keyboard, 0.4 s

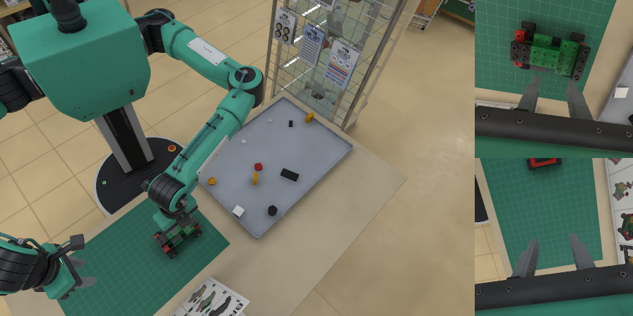R -354 749 163, 20 97 17, 68 -1 -74, 46. L -155 841 317, 0 100 0, 72 0 69, 38. Base. Camera 963, 1 84 55, 100 -1 0

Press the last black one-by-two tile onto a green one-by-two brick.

L> d71 r10 w89 q6 z6
